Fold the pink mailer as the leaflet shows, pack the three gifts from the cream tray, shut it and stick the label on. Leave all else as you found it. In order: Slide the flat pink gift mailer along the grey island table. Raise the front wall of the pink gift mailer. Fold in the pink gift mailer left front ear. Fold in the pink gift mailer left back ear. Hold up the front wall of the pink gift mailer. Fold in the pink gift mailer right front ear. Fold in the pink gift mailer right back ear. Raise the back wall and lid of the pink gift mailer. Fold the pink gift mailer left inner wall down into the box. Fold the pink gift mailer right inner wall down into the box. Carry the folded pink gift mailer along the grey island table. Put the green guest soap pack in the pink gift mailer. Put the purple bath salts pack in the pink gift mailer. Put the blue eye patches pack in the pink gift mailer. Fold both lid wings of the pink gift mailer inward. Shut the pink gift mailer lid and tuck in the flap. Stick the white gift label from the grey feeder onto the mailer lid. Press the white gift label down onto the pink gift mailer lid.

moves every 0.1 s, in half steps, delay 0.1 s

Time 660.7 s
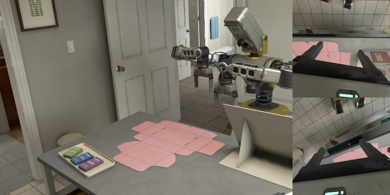C518 R576634664500600500554500416110e548589730 L592643604500600500555500416110e648596559

hold
R500496500 L500496500
R500482500e500482500 L500482500e500482500
R500466500e500464500 L500466500e500464500
R500452500e500454500 L500452500e500454500
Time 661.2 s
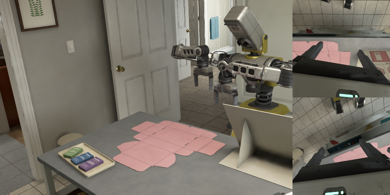C518 R576631664500600500554500416110e548588730 L592640604500600500555500416110e648595559

R500446500e500452500 L500446500e500452500
R500448500e500452500 L500448500e500452500
R500454500e500456500 L500454500e500456500
R500458500e500458500 L500458500e500458500
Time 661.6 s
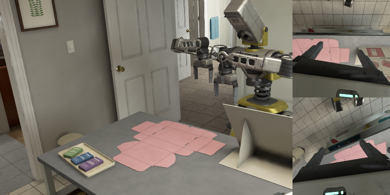C518 R576620664500600500554500416110e548577730 L592628604500600500555500416110e648584559

R500464500e500460500 L500464500e500460500
R500476500e499466502 L500476500e501466498
hold
hold
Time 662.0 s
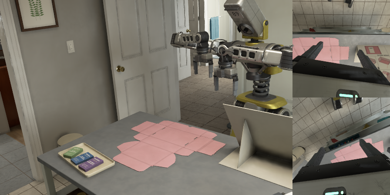C518 R576613664500600500554500416110e548569730 L592622604500600500555500416110e648576559

R500500500 L500500500
hold
hold
B500500499
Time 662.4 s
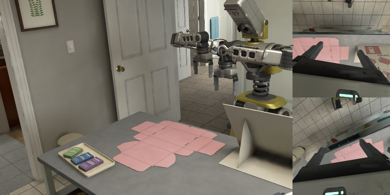C518 R576614664500600500554500416110e548569730 L592622604500600500555500416110e648576559

B499500494
B497500484
B495500474
B493500464
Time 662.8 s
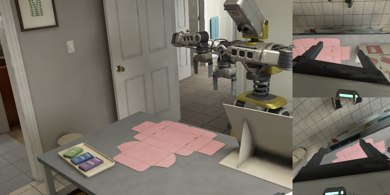C518 R576614667500600500552500414110e550569733 L590622606500600500552500415110e646575559

L499500502 B492500456
B491501448
R501500503 B489501440
B488501434
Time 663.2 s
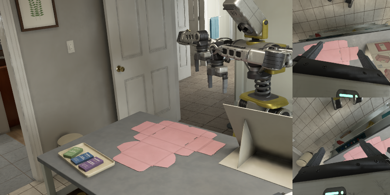C518 R578614681500600500539500408110e560569748 L584622619500600500539500408110e633575564

B487501429
B486501425
L500500500 B486501421
B486501420
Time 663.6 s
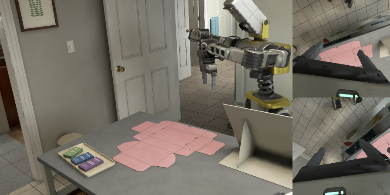C518 R586614702500600500518500402110e583569771 L578622639500600500518500402110e615575575

B485501420
B485501421
B486501423
B487501426
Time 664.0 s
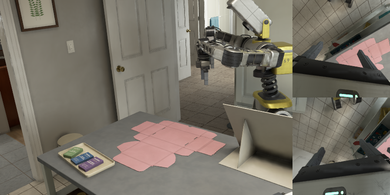C518 R600614722500600500493500400110e613569789 L577622663500600500494500400110e597575591

B488501431
B488501436
B489500443
B491500451
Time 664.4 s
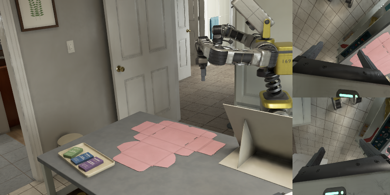C518 R615614735500600500473500404110e642569799 L580622683500600500474500404110e584575609

B493500459
L498500499 B495500468
R498500499 B496500478
B498500488
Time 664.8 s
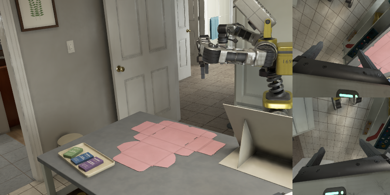C518 R624614742500600500462500407110e661569802 L584622694500600500463500407110e579575621

R498500499 L499500497 B501500496
B508500499
B518500498
B529500496
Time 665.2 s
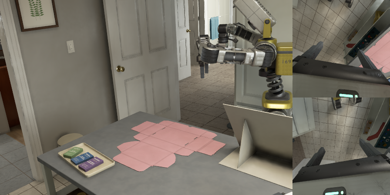C518 R623613743500600500461500408110e663569803 L582622695500600500461500408110e577575624

B538500495
B546500493
B553500492
B559499492
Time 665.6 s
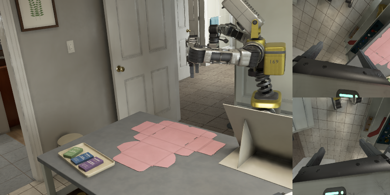C518 R608613751500600500459500409110e650569809 L566622704500600500460500408110e562575631

B564499491
B567499490
B568500490
B567500491
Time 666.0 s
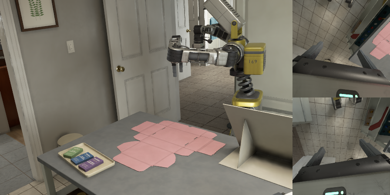C518 R584614765500600500457500410110e629569821 L541622719500600500457500410110e536575646

B566500491
B562499491
R500500500 B557499492
B551499493
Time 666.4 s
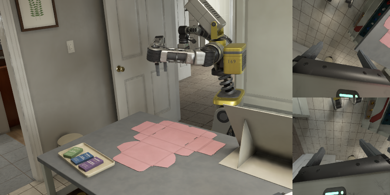C518 R560614779500600500454500411110e606569834 L516622734500600500455500411110e508575661

B544500494
B536500495
B527500496
B516500497
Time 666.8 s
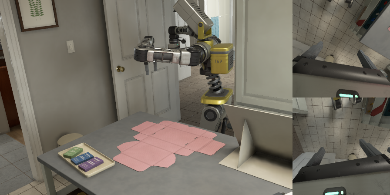C518 R545614788500600500453500412110e591569844 L500622744500600500453500412110e490575673

B506500499
B501500504
B500500511
B500500519
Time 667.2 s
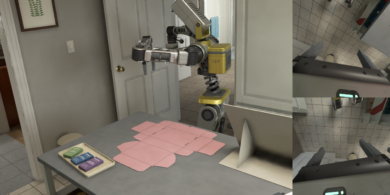C518 R543613789500600500453500412110e587569846 L498622745500600500454500411110e486575675

B500500527
B501500535
L499500497 B501500542
R498500499 B501500548
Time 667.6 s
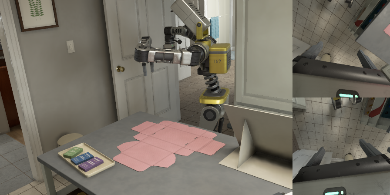C518 R537613784500600500461500408110e578569844 L497622736500600500462500408110e490575666

B501500554
B501500561
B501500566
R498500499 B501500570
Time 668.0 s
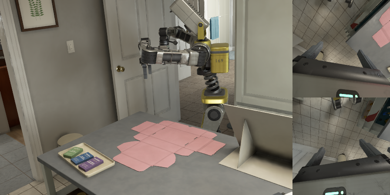C518 R527613773500600500478500402110e558569840 L495622719500600500478500402110e500576650

B500500574
B500500578
B501500580
B501500582
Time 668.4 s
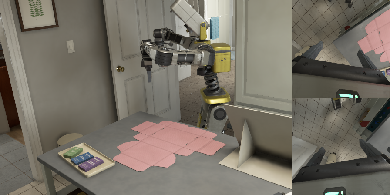C518 R517613756500600500501500400110e532569828 L499622696500600500501500400110e519576630

B501500583
L501500498 B501500583
B501500582
B501500581
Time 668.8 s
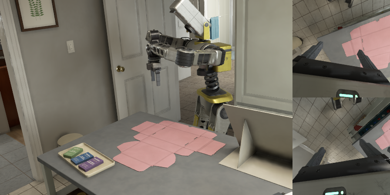C518 R511613735500600500526500403110e508569809 L508622672500600500526500403110e544576614

B501500579
B501500576
B501500572
B501500568
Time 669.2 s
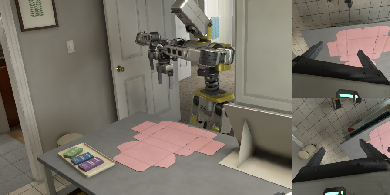C518 R510613715500600500548500412110e489569786 L522622653500600500548500412110e571576604

B501500563
B500501557
L499500502 B500501551
B500500545
